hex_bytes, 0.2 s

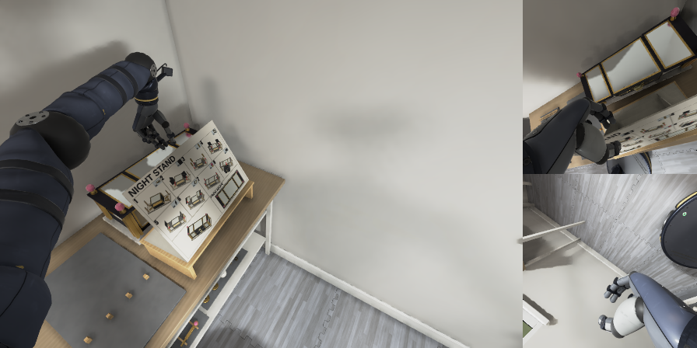R 374 701 -165, 64 -4 77, 12 99 -5, 30, tips 15 24 125, 24 69 125, 6 69 126, -10 40 66, -21 39 60. L -294 437 602, 46 85 -24, 83 -51 -22, 30, tips 15 -24 124, 24 -69 125, 7 -69 125, -10 -40 66, -21 -39 60. Base. Head 13 44. Camera 839, 0 69 72, 100 0 0

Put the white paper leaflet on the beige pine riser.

800800800800800800AE38008008008008008008008008008008008008008008006C48EB79B800800800B08800800800800800800800800800800800800800800800800800800800800
